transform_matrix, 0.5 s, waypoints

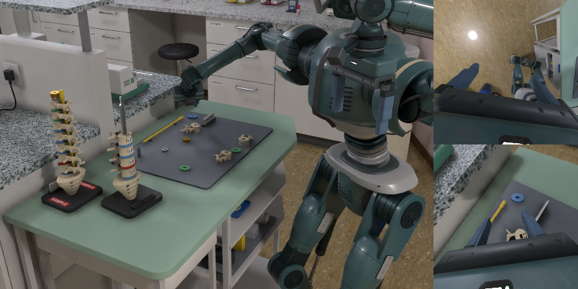R 226 -712 906, -15 -65 -74, -97 23 0, 65. L 322 334 1262, 0 0 -100, 0 -100 0, 110. Base. Camera 954 999 1639, -40 -80 -44, -89 46 -2
right matrix: -0.167 -0.974 -0.152 0.226 -0.726 0.225 -0.650 -0.712 0.668 0.002 -0.745 0.906; gripper: 0.065
left matrix: 1.000 0.000 0.001 0.322 0.000 -1.000 0.000 0.334 0.001 0.000 -1.000 1.262; gripper: 0.110
base: 0.000 0.000 0.000

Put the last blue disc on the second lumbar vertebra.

right matrix: -0.451 -0.798 -0.401 0.163 -0.598 0.603 -0.528 -0.788 0.663 0.002 -0.749 0.863
left matrix: 1.000 0.000 0.000 0.323 0.000 -1.000 0.000 0.334 0.000 0.000 -1.000 1.261
